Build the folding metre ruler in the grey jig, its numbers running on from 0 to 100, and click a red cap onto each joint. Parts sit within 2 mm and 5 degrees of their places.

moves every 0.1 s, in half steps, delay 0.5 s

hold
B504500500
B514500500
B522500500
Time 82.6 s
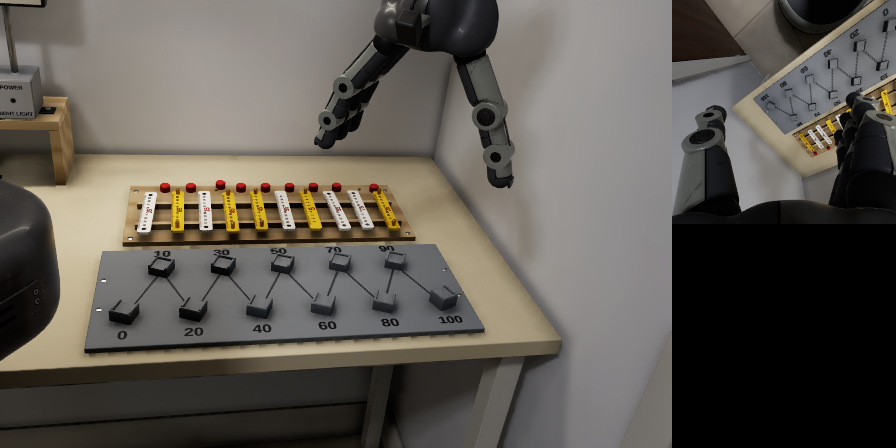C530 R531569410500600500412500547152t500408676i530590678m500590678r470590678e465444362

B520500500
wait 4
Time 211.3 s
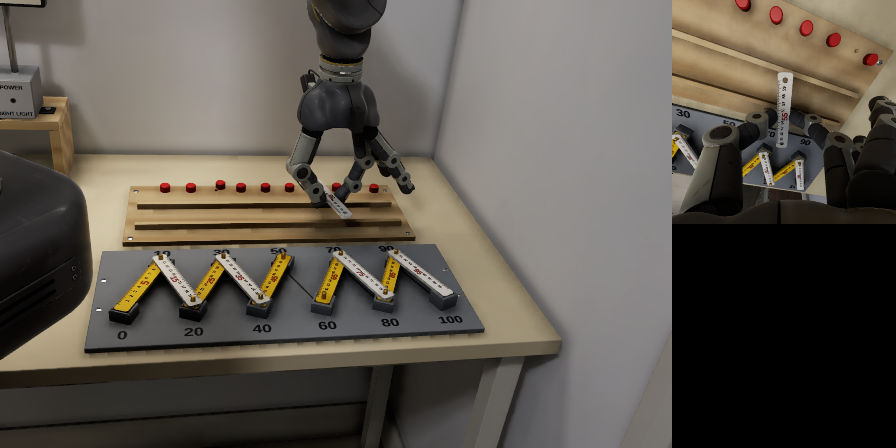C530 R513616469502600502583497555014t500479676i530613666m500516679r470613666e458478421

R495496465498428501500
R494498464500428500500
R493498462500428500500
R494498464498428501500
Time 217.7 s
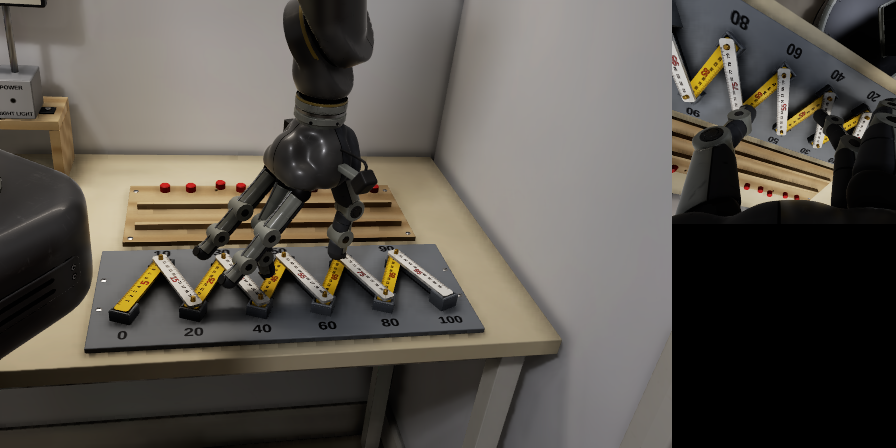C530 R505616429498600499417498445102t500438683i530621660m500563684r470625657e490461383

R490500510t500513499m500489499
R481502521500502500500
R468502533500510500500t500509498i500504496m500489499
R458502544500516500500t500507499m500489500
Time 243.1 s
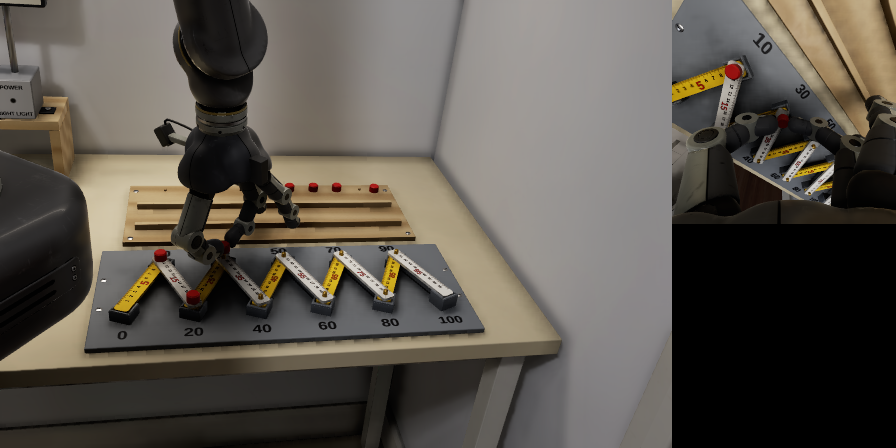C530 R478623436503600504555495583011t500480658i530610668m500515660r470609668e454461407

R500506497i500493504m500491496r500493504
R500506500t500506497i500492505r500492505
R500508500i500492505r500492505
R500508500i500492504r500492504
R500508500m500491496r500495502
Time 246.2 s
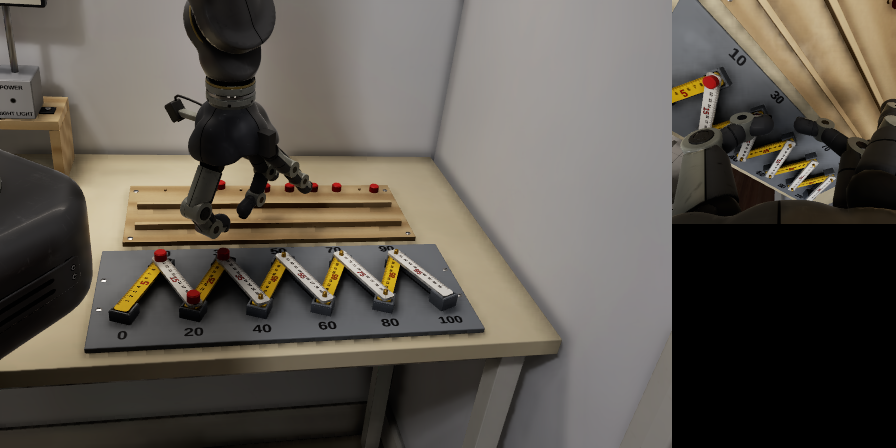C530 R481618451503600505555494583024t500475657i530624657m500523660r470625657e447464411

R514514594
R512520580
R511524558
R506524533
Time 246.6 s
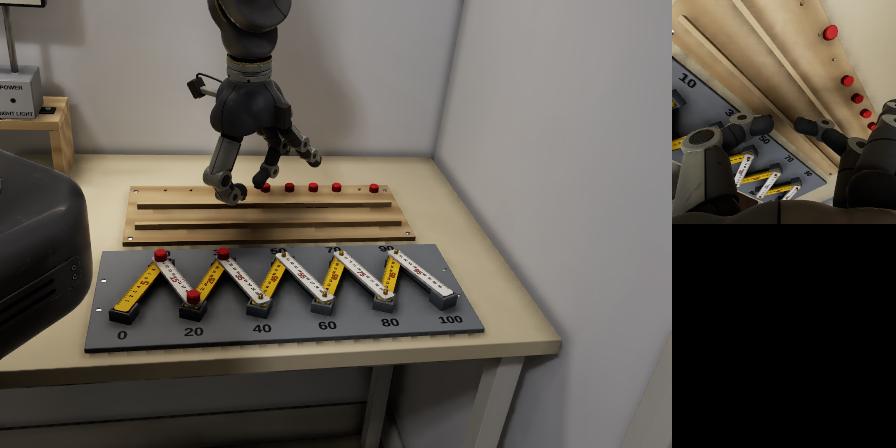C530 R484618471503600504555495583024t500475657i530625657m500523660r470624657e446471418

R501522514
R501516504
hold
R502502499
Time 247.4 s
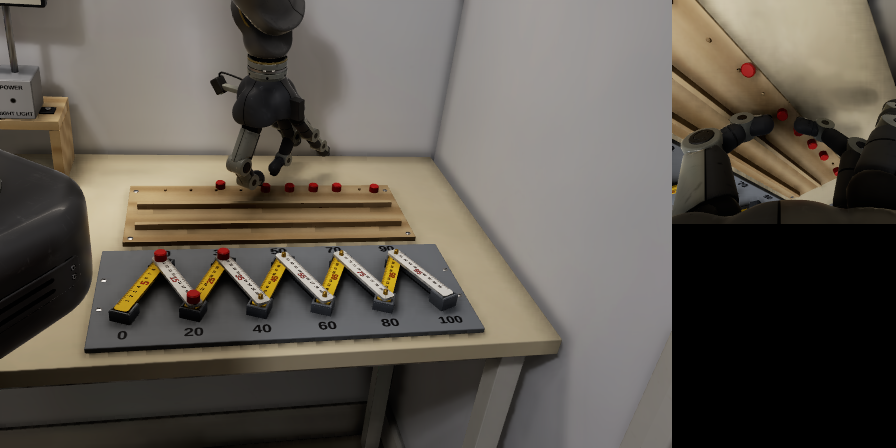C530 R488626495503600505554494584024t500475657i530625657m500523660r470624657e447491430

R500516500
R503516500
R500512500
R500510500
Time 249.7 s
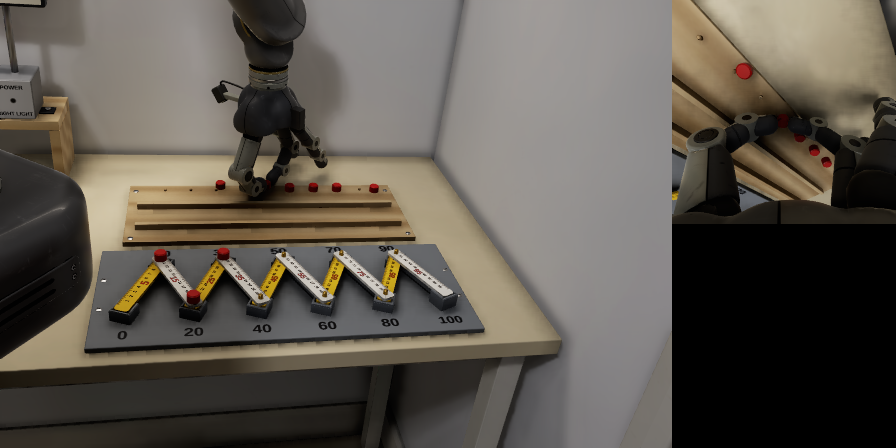C530 R488628495503600504554495584011t500480658i530616664m500515660r470616664e448493431

R505488404498492501500
R507492403498492501500
R505496404498492501500
R505496404497492500500
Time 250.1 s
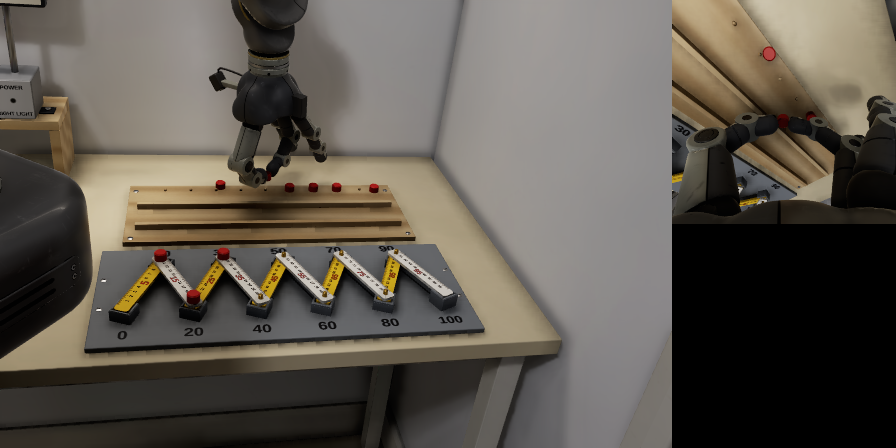C530 R489621486503600505552494585011t500481658i530611667m500515660r470611667e447483426

R504498405497492500500
R505500404498492501500
R506502405498490501500
R508502404498490501500
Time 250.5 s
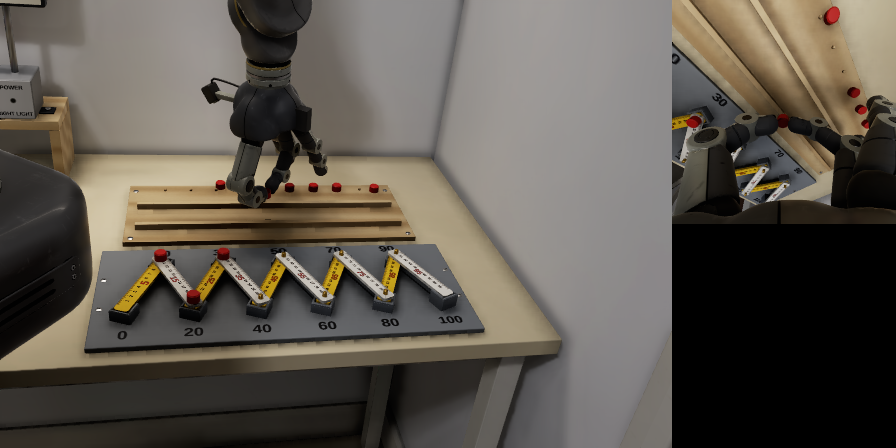C530 R490618465503600506547494588011t500481658i530611667m500515660r470611667e451470416

R505506404498490501500
R505508407500490500500
R505510419500492500500
R503512436498494501500
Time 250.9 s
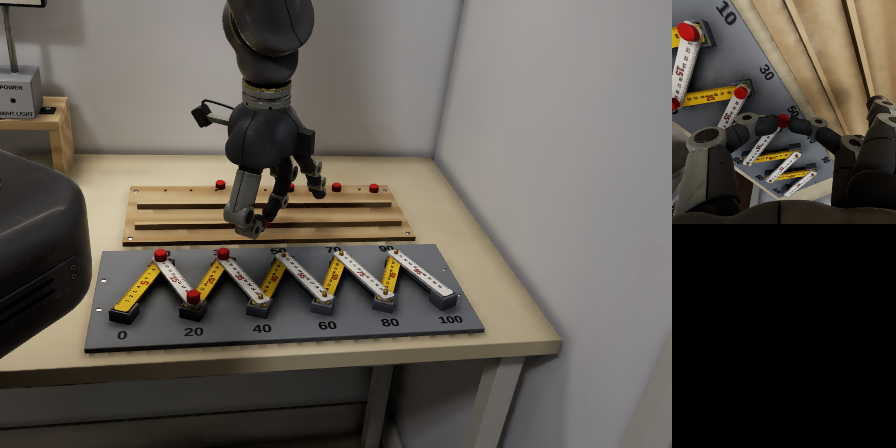C530 R491618441502600505540494592011t500481658i530611667m500515660r470611667e460461405

R502514460498494501500
R501516479
R501512492
R500506497
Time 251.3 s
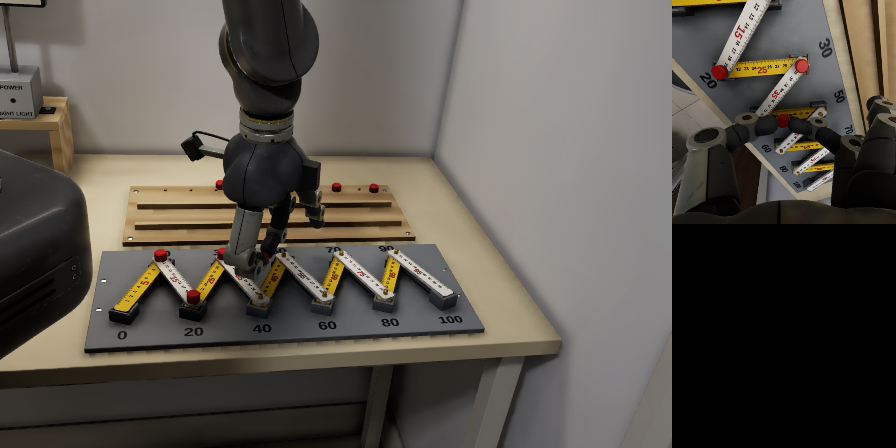C530 R492619423502600506533494594011t500481658i530611667m500515660r470611667e467457397

R500502500
hold
hold
R500502500t500503499m500496499
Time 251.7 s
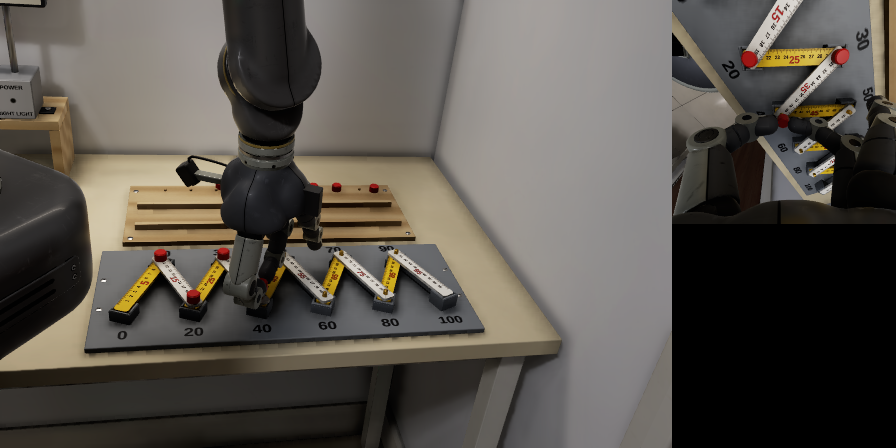C530 R493622415501600505530494595011t500481658i530611667m500515660r470611667e474457393

R500504500499500498500t500504497i500497502m500493497r500497502
R500506500t500506497i500493504m500491496r500493504
R500506500i500492505r500492505
R500508500t500506497i500492505m500491496r500492505
R500508500i500492504r500492504
R500508500i500494503
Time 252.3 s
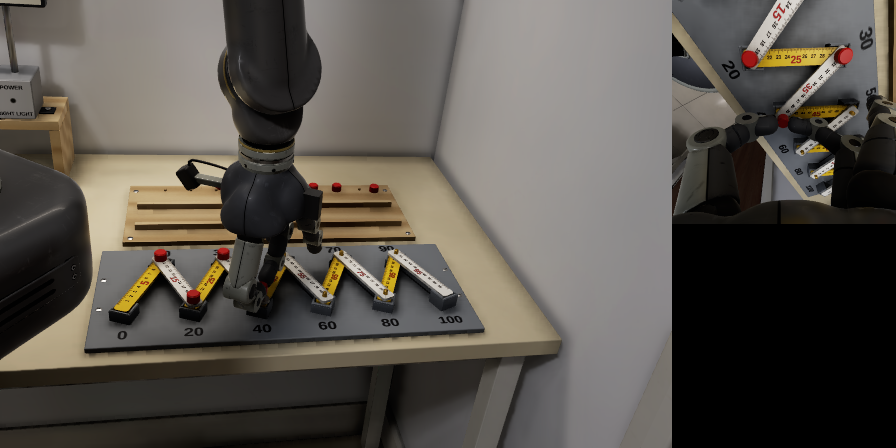C530 R493623415501600505530495595011t500481658i530611667m500515660r470611667e474459394

R500508500i500495502r500495502
R500510500
R500512500
hold
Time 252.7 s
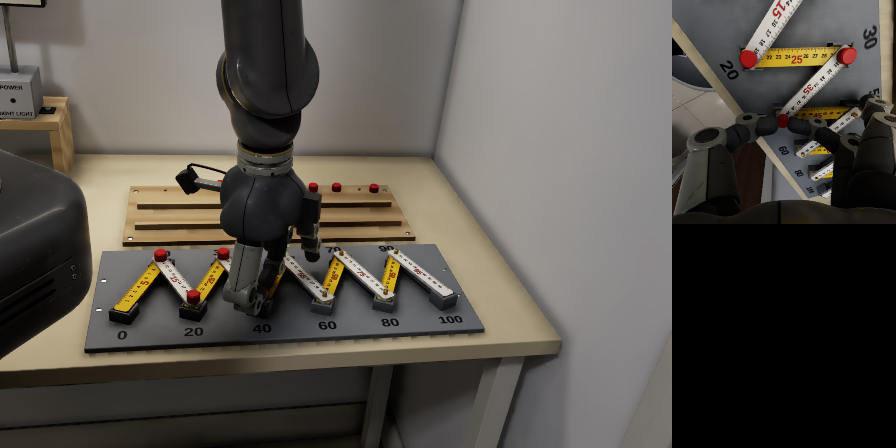C530 R493624415502600505530495595009t500481657i530603672m500514660r470603672e475459395

Rt500505499i500498501m500490496r500498501
hold
hold
hold
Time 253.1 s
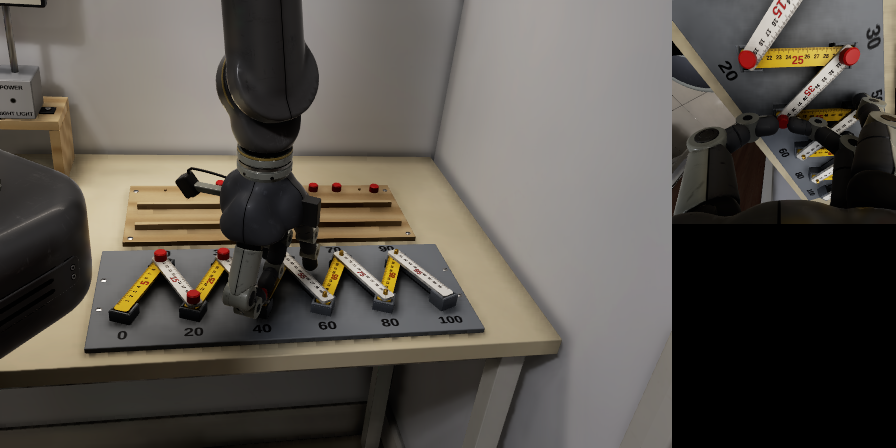C530 R493626415502600505530495595009t500482657i530597675m500514660r470596675e476460395

R500504500t500503499m500495498
R500500500t500500499i500501500m500499500r500501500
R500500500t500498500m500501500
R500500500t500497500m500502500
Rt500496500i500499500m500503499r500499500
R500498500t500494501i500508496m500506500r500508496
Rt500496501i500517490r500517491
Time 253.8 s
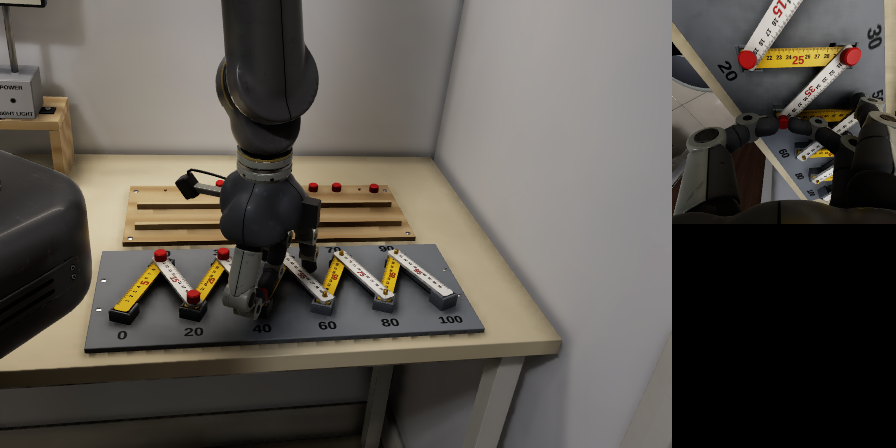C530 R493626415502600505530495595010t500482656i530595676m500515660r470595676e476460395

R501494502t500498501i500519488r500519489
R501482504i500516489r500514490
R500470513t500500501i500512491r500510492
R502470537500502500500i500509493r500510492
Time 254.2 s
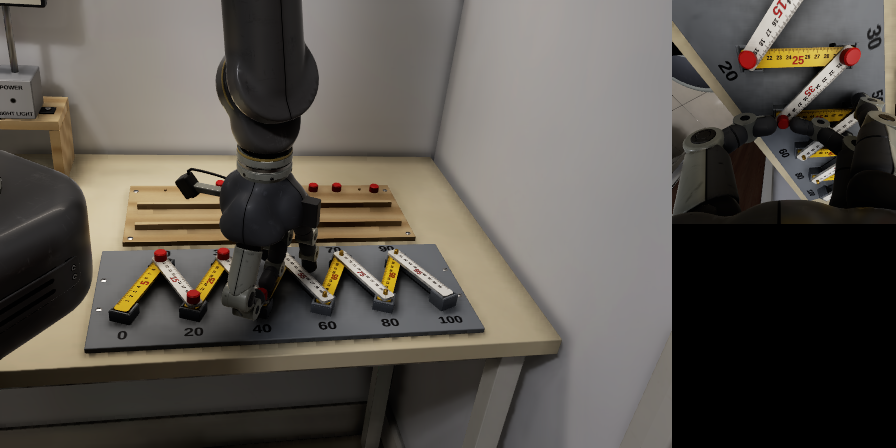C530 R492625415502600505530495595018t500477656i530597675m500519659r470597675e476460395

R504476566500504500500e453496525
R506484585500506500500e451510541
R506490595500508500500r500501499
R506496597500508500500i500501499
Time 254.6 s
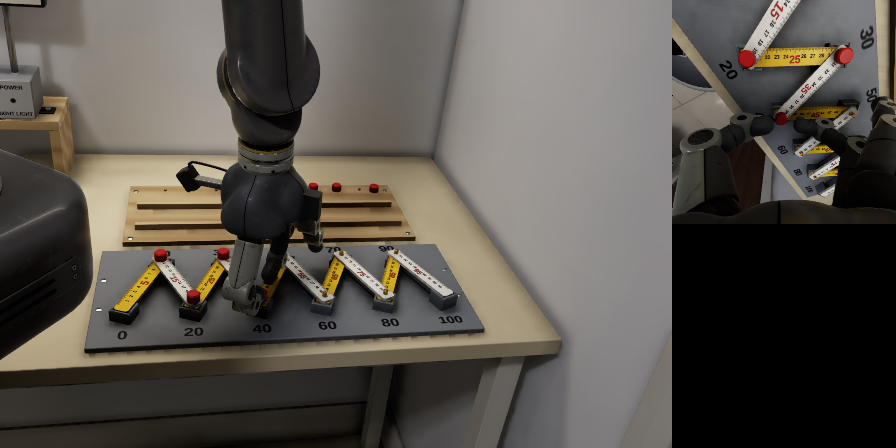C530 R493623416502600505530495595024t500475657i530617663m500522660r470615664e474459394

R506498597500508500500
R506500597500508500500r500502498
R506500597502508499500
R506502597502508499500
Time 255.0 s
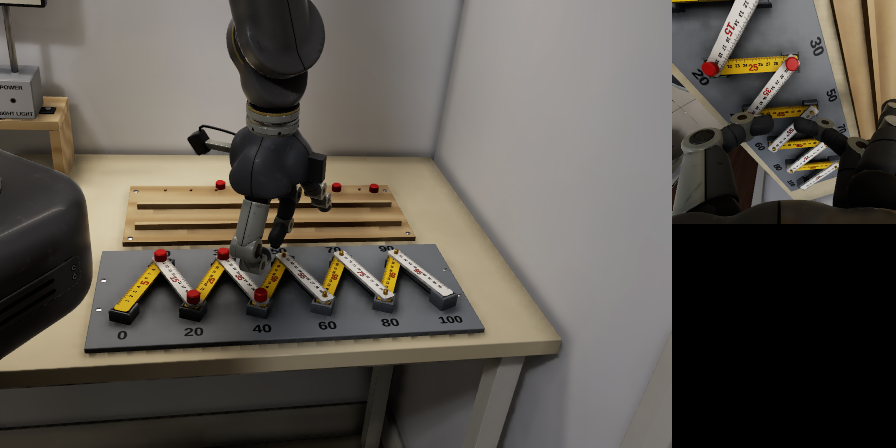C530 R494618431502600505534495594024t500475658i530624658m500522660r470624657e465458399

R506504597502508499500
R506506597502510499500
R506508597502510499500
R506510597501510502500
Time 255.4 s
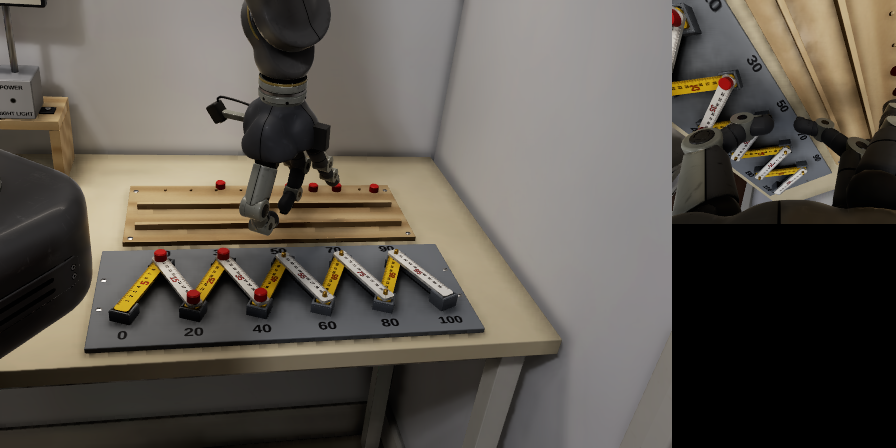C530 R495618453502600504540495592024t500475658i530624657m500522660r470623659e458464409

R508514593503510500500
R507518579502508499500
R502520560502506499500
R502522534
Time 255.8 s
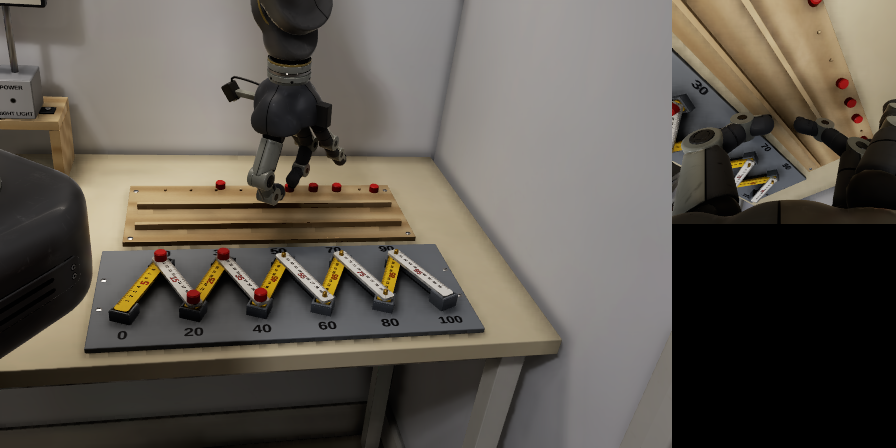C530 R496618474503600504546495588024t500475658i530624657m500522660r470623659e454474419

R502522516503502500500
R502514506
R501506502
hold
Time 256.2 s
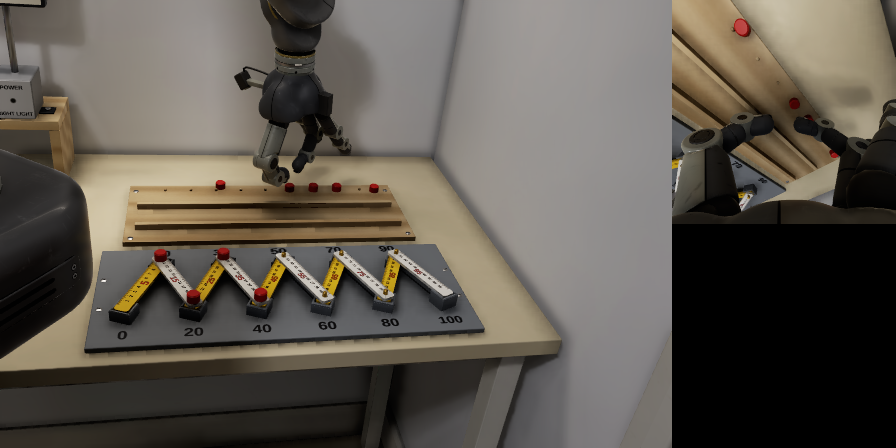C530 R498622495503600503553496585024t500475658i530624657m500522660r470623659e453491429

R500500497
hold
hold
R500508500
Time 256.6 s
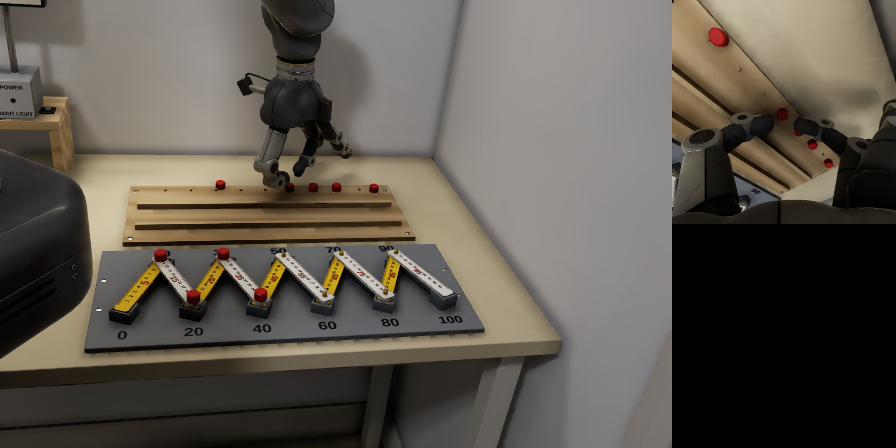C530 R498626497503600504554495584024t500475658i530624657m500522660r470623659e453494430

R500514500
R500516500
R500514503
R500514500
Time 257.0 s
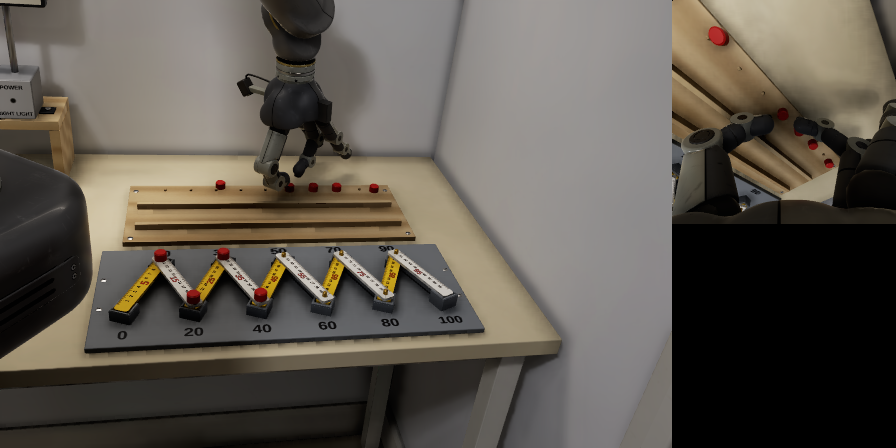C530 R498626497503600504554495584024t500475658i530624657m500522660r470623659e454494430

R500510500
R500504500
hold
hold
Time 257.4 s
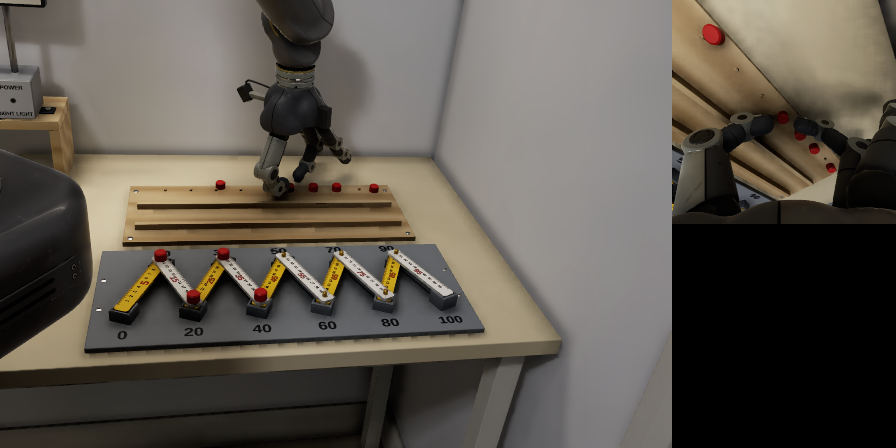C530 R498629497503600504554495584024t500475658i530624657m500522660r470623659e454497431

Rt500505500m500495500r500502498
hold
Rm500495500
Rt500503500m500495500
Rt500503500m500495500
Rt500499500m500499500
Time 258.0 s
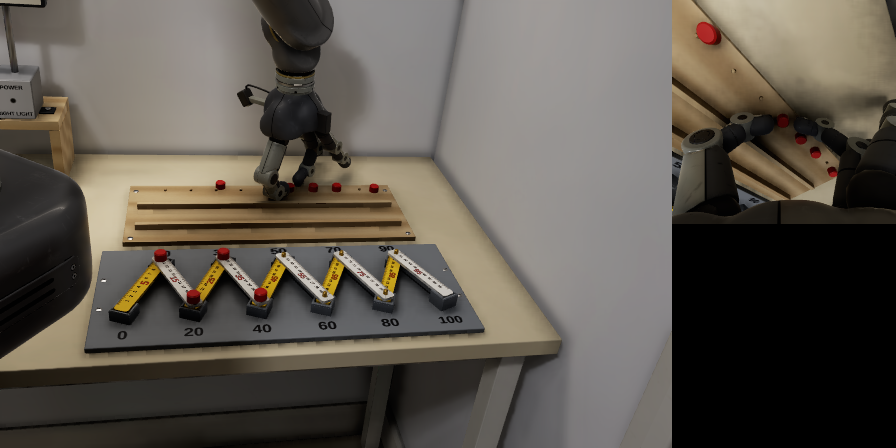C530 R498630497503600504554495584024t500475658i530624657m500522660r470623659e454497431

R500502500t500500499i500498502m500498498r500501499
Ri500494505r500499501
R500498500t500501500i500493506m500497499r500497502
R500490500i500492506r500497502
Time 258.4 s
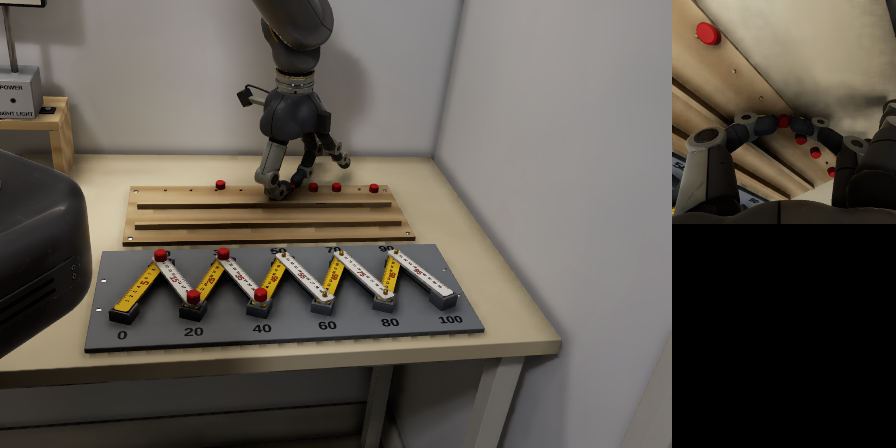C530 R498630497503600504554495584013t500480657i530624657m500517660r470622659e454497431

R499480498i500492506r500498502
R499470496t500502499r500494504
R501462482i500496503
R502458460
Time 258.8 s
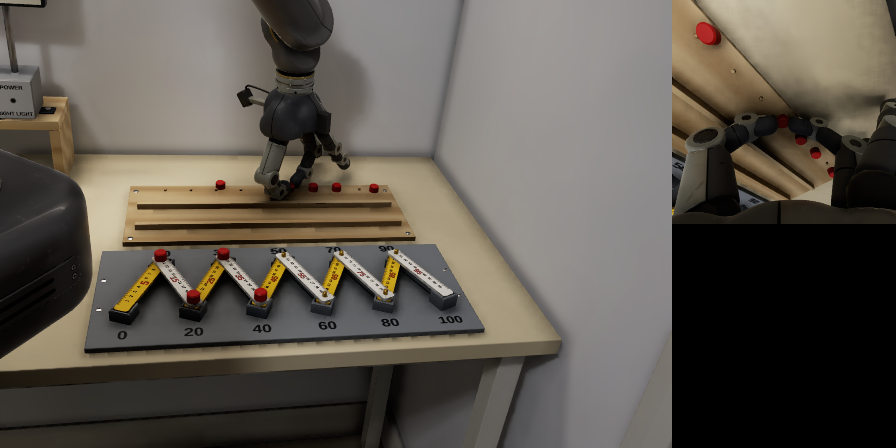C530 R498630497503600504554495584012t500480657i530621660m500515659r470620661e454497431

R502464435499502498500r500497502e488440472
R501476418e489440468
R500486408e500442464
R502492403e507446464
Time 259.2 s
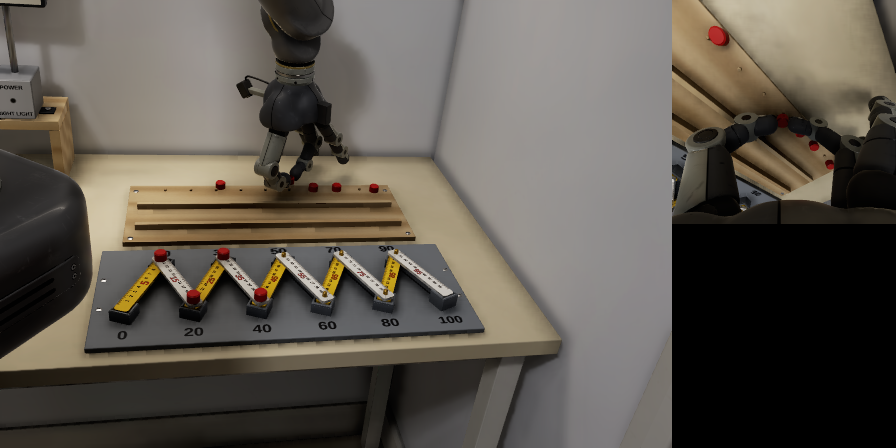C530 R498624495503600505554495584012t500480658i530612667m500515660r470613666e453492429

R502496403e511452463
R499498406498502501500e514458463
R499502406e517462466
R501506405e522468467
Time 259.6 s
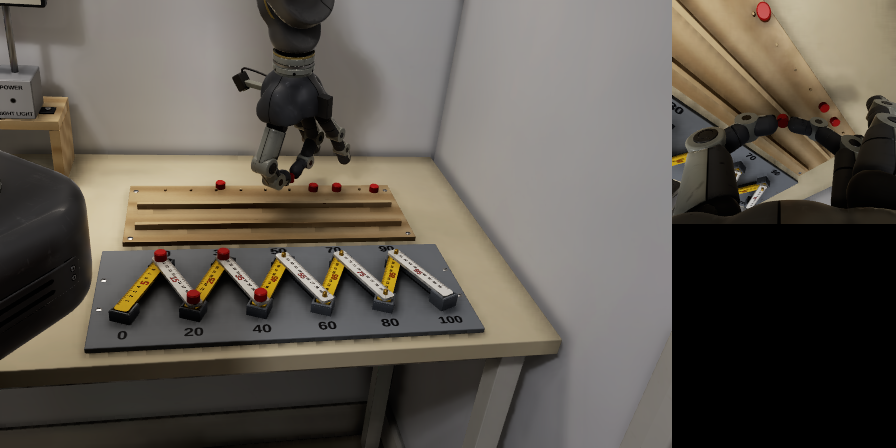C530 R498619481504600505554494584011t500480657i530611668m500515660r470611668e452481424

R503508413e523476468
R499510429e521484475
R499514450e518494488
R500518472
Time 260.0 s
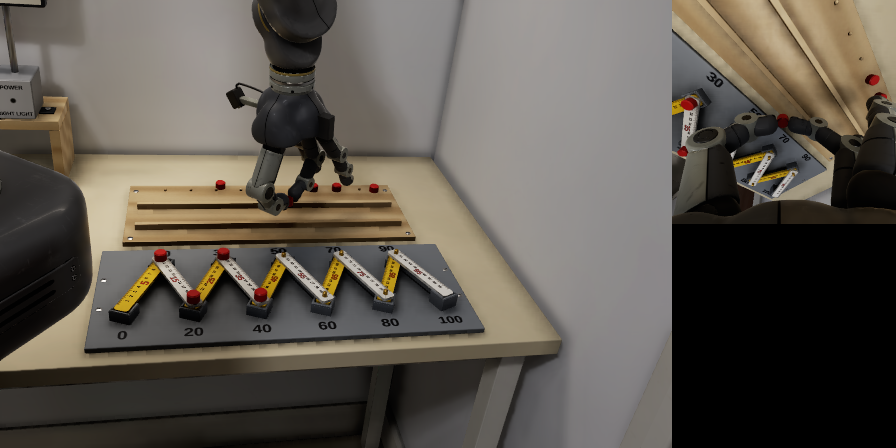C530 R498618460504600505555494583011t500480657i530611668m500515660r470610668e455470415

R502516486
R500510497
hold
R500500500
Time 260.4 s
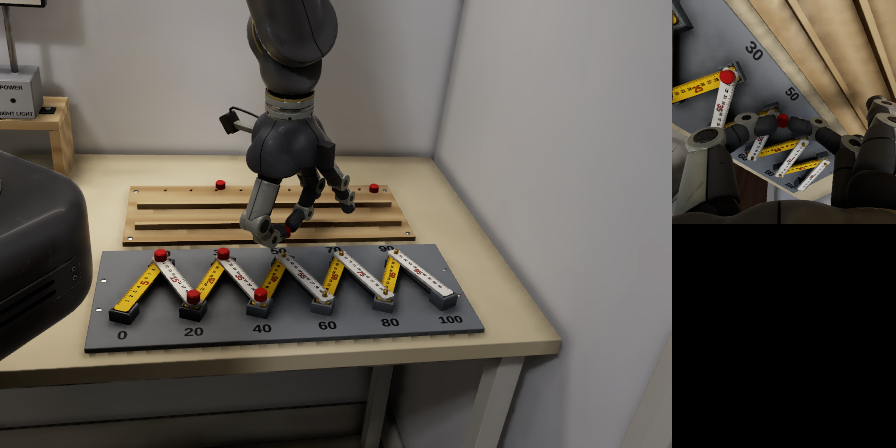C530 R498620442503600505555494583011t500480657i530611668m500515660r470610668e460464408

hold
hold
hold
R500502500t500504499i500499500m500495498
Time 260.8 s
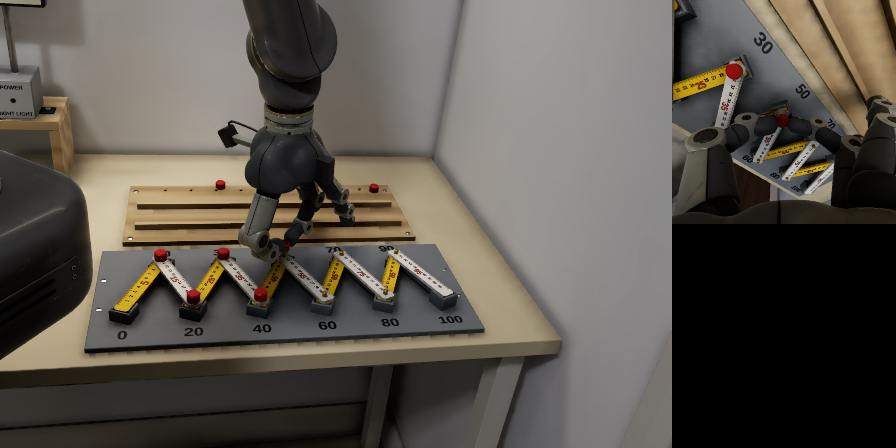C530 R498623440503600504555495583011t500480657i530611668m500515660r470610668e462465408

R502504499500502500500t500506498i500495503m500492496r500495503
R502506499t500506497i500492505m500491495r500492505
R502508499i500492505m500491495r500492505
R500508500i500492505m500491496r500492505
R500508500i500494503r500494503
R500508500i500495502
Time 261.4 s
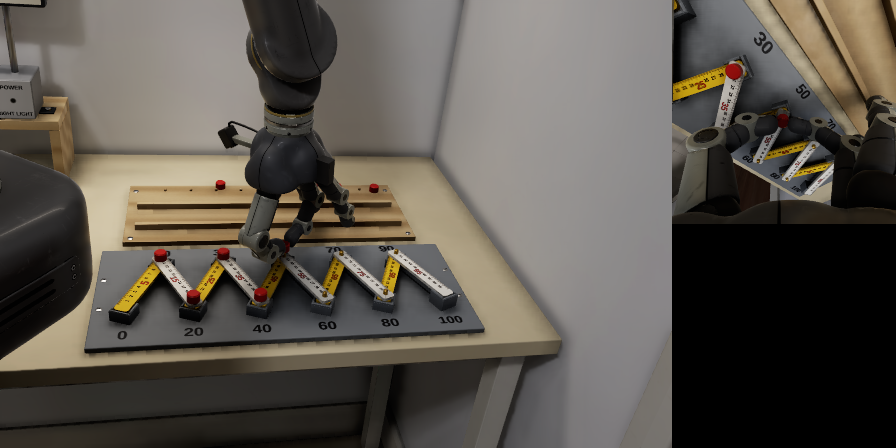C530 R498623440503600504555495583010t500481657i530610668m500515660r470610668e462465408

R500506500
R500508500i500497501r500497501
R500510500
R500510500
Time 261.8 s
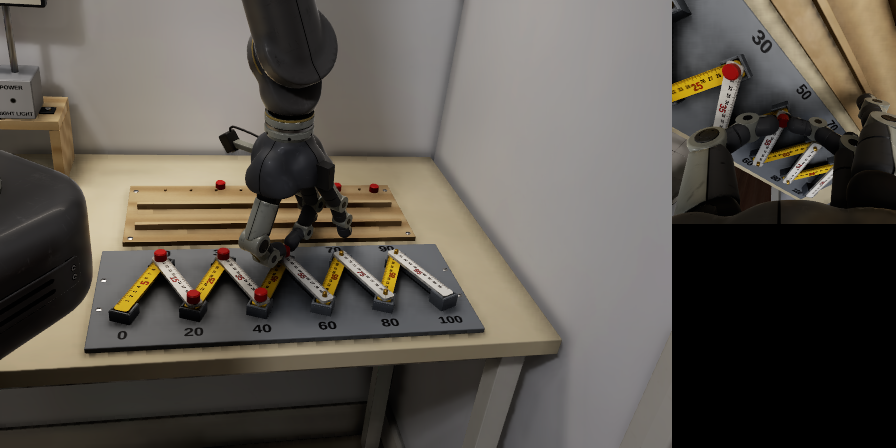C530 R499625439503600504556495583009t500482657i530601674m500514659r470601674e463466409

hold
hold
R499504498t500503499m500495498
R499500498t500500501m500499500
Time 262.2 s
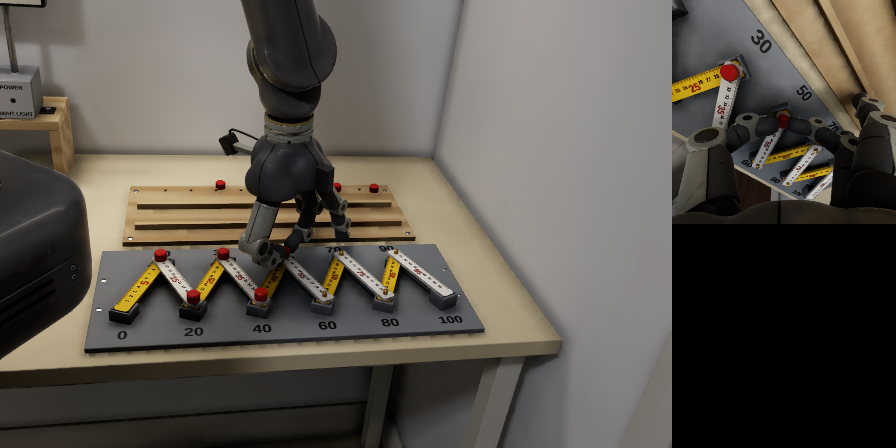C530 R499625440503600504556495583009t500481656i530596676m500514659r470596676e464467409

Rt500498500m500501500
R502500499t500497500m500502500
Rt500496500m500503500
R500498500t500494501i500508496m500506500r500508496
Rt500496501i500516491m500506500r500517491
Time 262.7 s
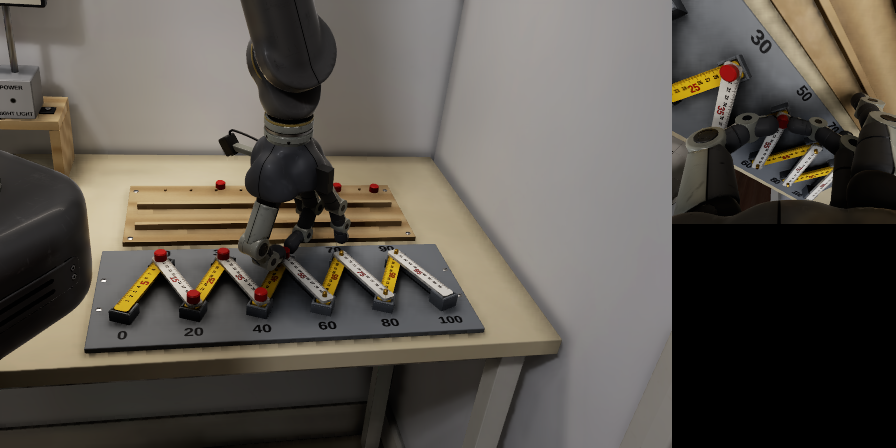C530 R498626440503600504556495583010t500481656i530595676m500515659r470595676e464467409

R500494500t500498501i500517490r500517490
R500480503i500516490r500516489
R502468512i500512492r500514490
R506468536i500510492m500500501r500510492
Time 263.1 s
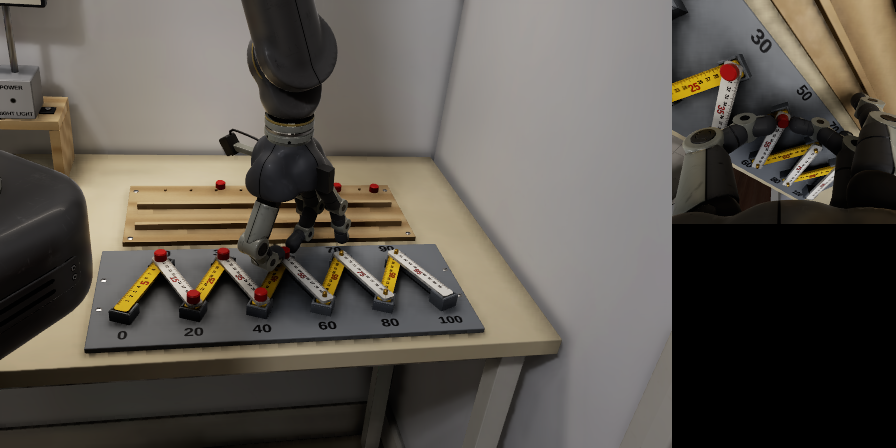C530 R499625439503600504556495583018t500477657i530597675m500518659r470597675e464467409

R510476564i500507494r500506495
R513486584500498500500
R515492596
R516498597
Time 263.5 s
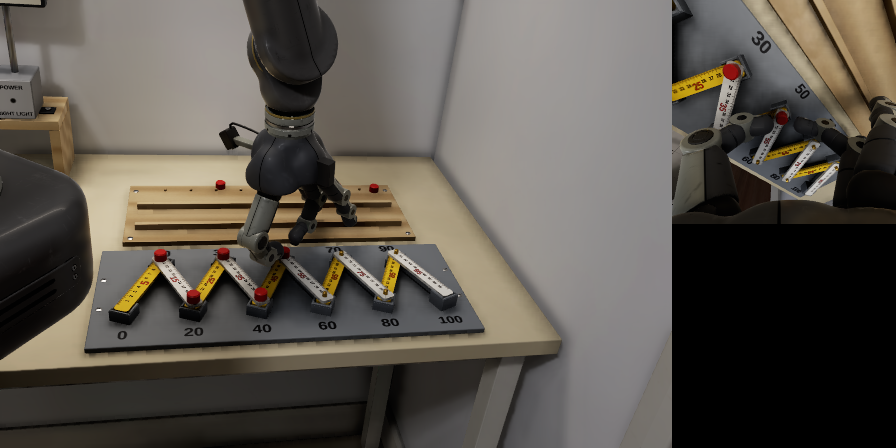C530 R499622440503600504556495583024t500475657i530616664m500523659r470616664e463466408

R515502598
R516504597
R515506598
R515510598503498500500
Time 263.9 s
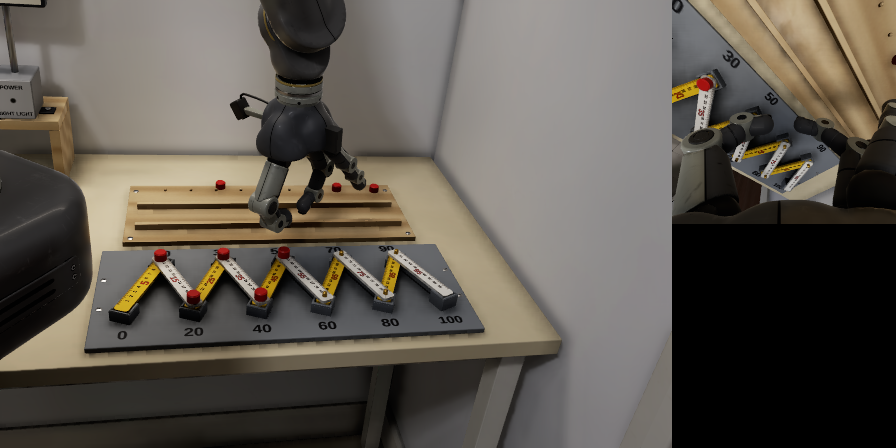C530 R501618455503600504555495583024t500475658i530624657m500523660r470624657e458467411

R516514594e504570537
R514520578
R509524559
R506524533
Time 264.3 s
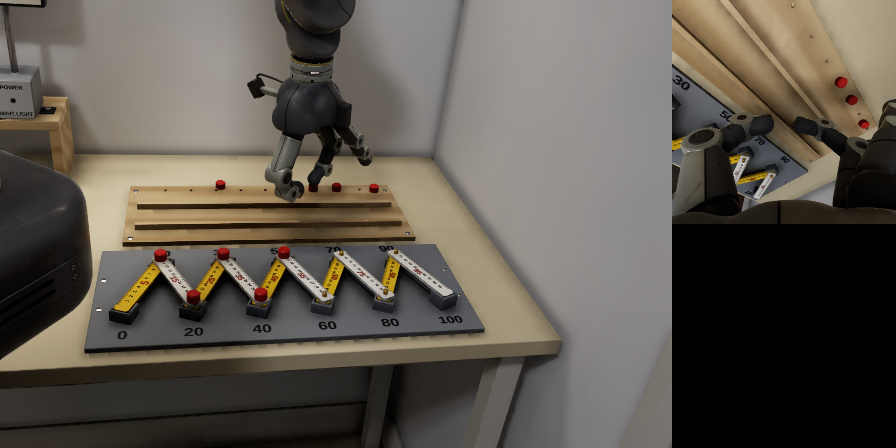C530 R505618479503600504555495583024t500475658i530624657m500523660r470624657e457481422

R503522513
R501514504
R501506502
hold
